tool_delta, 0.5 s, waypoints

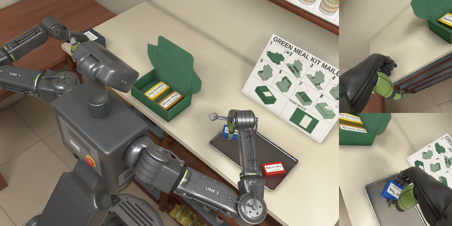R 291 1123 877, 0 100 0, 14 0 99, 44, tips 16 17 124, 21 75 125, 4 75 125, -12 75 122, -28 71 109. L -339 1083 1251, 1 100 -1, -66 0 -75, 70, tips 15 -4 125, 21 -89 125, 4 -89 125, -13 -89 122, -27 -88 110. Base. Camera 2084, 3 76 65, 100 -5 0

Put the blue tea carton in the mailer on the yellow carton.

R584544492501500438485t501526494i500485497m500491498r500497500l500500500 L500500500500500500501t500500500i500500500m500500500r500500500l499496499 B500500500
